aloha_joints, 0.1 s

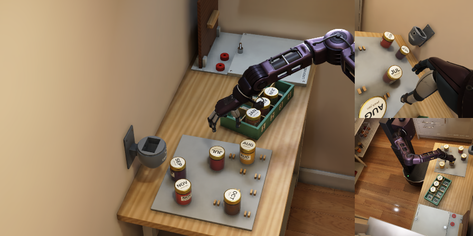R joints 101 44 -111 94 84 -41 21, 576 -130 151, 0 0 -100, 84 55 0, 63, tips 12 1 105, 20 77 105, 6 77 105, -8 34 55, -18 33 50. Torso joints 692. Base. Camera 37 1151 1417, 37 -66 -66, -89 -45 -4
[1.760, 0.774, -1.933, 1.640, 1.459, -0.721, 0.375, 0.79, 0.012, 0.001, 0.105, 0.020, 0.077, 0.105, 0.006, 0.077, 0.105, -0.008, 0.034, 0.055, -0.018, 0.033, 0.050, 0.692, 0.000, 0.000, 0.000]

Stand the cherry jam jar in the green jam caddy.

[1.719, 0.662, -1.931, 1.625, 1.315, -0.718, 0.596, 0.79, 0.012, 0.001, 0.105, 0.020, 0.077, 0.105, 0.006, 0.077, 0.105, -0.008, 0.034, 0.055, -0.018, 0.033, 0.050, 0.691, 0.000, 0.000, 0.000]
